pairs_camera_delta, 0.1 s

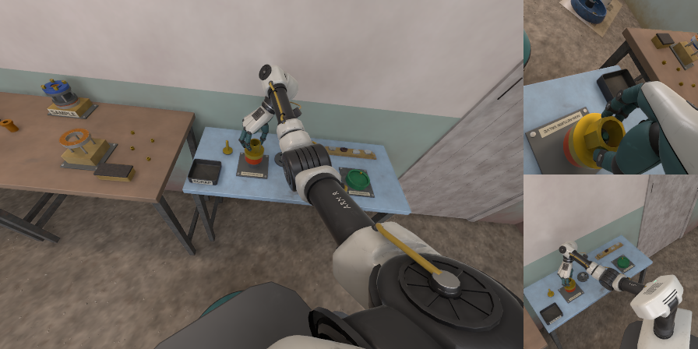R -26 -113 748, -8 60 80, -86 36 -35, 36, tips 15 21 124, 26 72 125, 6 73 125, -10 43 56, -22 42 51. Base. Head -30 45. Camera 656, 8 -60 -80

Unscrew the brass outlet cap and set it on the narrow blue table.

position x=-1 y=-1 z=+1 rotation rx=+0.0 ry=-1.3 rz=-1.7 grip=-15 thumb thumb_x=+1 thumb_y=+41 thumb_z=-17 index index_x=-4 index_y=-22 index_z=-6 middle middle_x=+0 middle_y=-18 middle_z=-7 ring ring_x=+0 ring_y=-1 ring_z=+0 little little_x=+1 little_y=-1 little_z=+0 | base forward=+0 left=+0 turn_left=+0.0
